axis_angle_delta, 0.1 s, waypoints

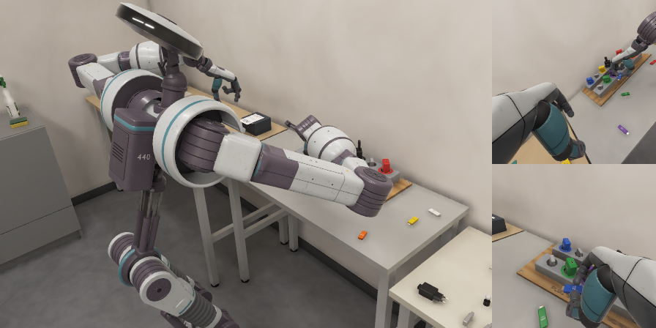R 699 55 101, -2 31 -95, 99 10 1, 4, tips 24 40 133, 27 73 136, 9 56 79. L 533 397 324, 0 1 -100, -97 26 0, 37, tips 21 -18 153, 21 -97 154, 9 -55 93. Base. Camera -432 -1093 1008, 49 72 -50, 79 -61 -9

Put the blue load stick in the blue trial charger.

right position: 5.2 2.9 3.0; rotation: -0.88 -0.18 0.43 21.6; gripper: 0.0; thumb: 0.1 0.7 -0.2; index: 0.1 -0.7 -0.3; middle: 0.0 0.0 0.0
left position: 0.0 0.0 0.0; rotation: -0.13 -0.41 -0.90 0.7; gripper: 3.7; thumb: 0.0 0.0 0.0; index: 0.0 -0.1 0.1; middle: 0.0 0.1 0.0
base: 0.0 0.0 0.0
